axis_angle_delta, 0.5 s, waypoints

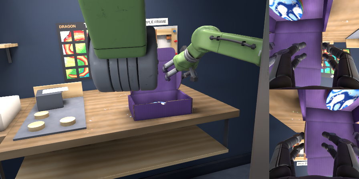R 617 -79 147, 81 12 -57, -14 99 0, 47, tips 18 -33 147, 18 30 147, -18 30 146, -18 -35 147. L 619 83 146, 81 -13 -57, 15 99 -1, 44, tips 19 30 146, 18 -30 147, -18 -30 147, -18 34 147. Base. Camera -193 231 320, 95 -16 -26, -18 -98 -6

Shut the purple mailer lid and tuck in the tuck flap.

right position: -4.2 -7.8 1.1; rotation: -0.05 0.76 -0.65 13.2; gripper: 4.5; thumb: 0.1 0.2 -0.1; index: 0.0 0.1 0.0; middle: 0.0 0.0 0.0; ring: 0.0 0.4 0.0
left position: -4.1 7.9 1.1; rotation: 0.10 0.77 0.63 12.7; gripper: 4.4; thumb: -0.1 -0.1 0.0; index: 0.0 0.0 0.0; middle: 0.0 0.0 0.0; ring: 0.0 -0.4 0.0
base: 0.0 0.0 0.0
